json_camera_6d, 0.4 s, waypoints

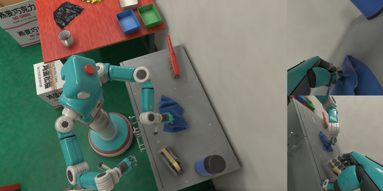R -67 294 896, 20 25 95, 71 -70 4, 36, tips 10 8 82, 14 54 82, 3 54 83, -8 54 80, -19 56 72. L 140 139 1070, 32 31 90, -94 25 25, 0, tips 7 -30 82, 14 -32 83, 2 -33 85, -8 -28 80, -18 -30 72. Camera 1908, -5 -39 -92
{"right": {"position": [-0.067, 0.294, 0.896], "rotation": [-0.677, -0.666, 0.313, 0.709, -0.704, 0.036], "gripper": 0.036, "thumb": [0.010, 0.008, 0.082], "index": [0.014, 0.054, 0.082], "middle": [0.003, 0.054, 0.083], "ring": [-0.008, 0.054, 0.080], "little": [-0.019, 0.056, 0.072]}, "left": {"position": [0.140, 0.139, 1.070], "rotation": [0.144, 0.919, -0.368, -0.937, 0.246, 0.247], "gripper": 0.000, "thumb": [0.007, -0.030, 0.082], "index": [0.014, -0.032, 0.083], "middle": [0.002, -0.033, 0.085], "ring": [-0.008, -0.028, 0.080], "little": [-0.018, -0.030, 0.072]}}

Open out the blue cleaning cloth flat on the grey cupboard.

{"right": {"position": [-0.066, 0.292, 0.897], "rotation": [-0.674, -0.669, 0.314, 0.712, -0.701, 0.035], "gripper": 0.036, "thumb": [0.010, 0.009, 0.082], "index": [0.014, 0.054, 0.082], "middle": [0.003, 0.054, 0.083], "ring": [-0.008, 0.055, 0.080], "little": [-0.019, 0.056, 0.072]}, "left": {"position": [0.153, 0.121, 1.063], "rotation": [-0.139, 0.925, -0.353, -0.960, -0.038, 0.278], "gripper": 0.000, "thumb": [0.012, -0.053, 0.071], "index": [0.012, -0.020, 0.076], "middle": [0.004, -0.022, 0.079], "ring": [-0.008, -0.028, 0.080], "little": [-0.017, -0.030, 0.072]}}
